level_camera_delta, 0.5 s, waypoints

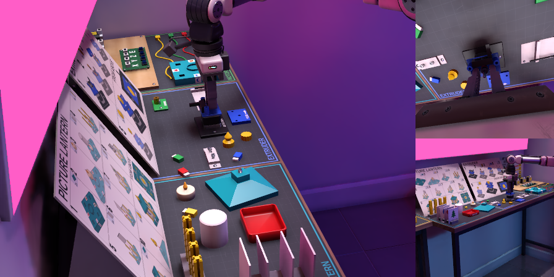R -38 694 1442, 0 100 0, -17 0 99, 21. Camera 763, -3 48 88, 100 7 0

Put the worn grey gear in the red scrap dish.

R500496500500500500479
